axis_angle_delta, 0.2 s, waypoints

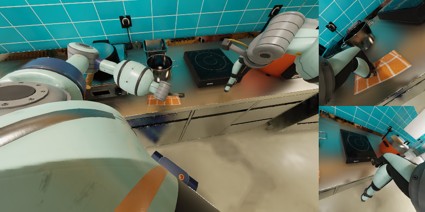R 539 7 1129, 0 0 -100, 100 0 0, 96, tips 15 -12 123, 21 106 124, 4 106 125, -13 107 122. L 451 267 919, 4 4 -100, -77 -63 -6, 0, tips 15 -37 125, 18 -51 126, 7 -44 70, -10 -40 63. Camera 108 42 1432, 46 34 -82, 58 -81 -1

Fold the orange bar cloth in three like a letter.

left position: 0.0 0.0 0.0; thumb: 0.1 -1.6 -0.5; index: 0.1 1.3 -0.5; middle: 0.0 0.0 -0.2; ring: 0.0 0.0 -0.2
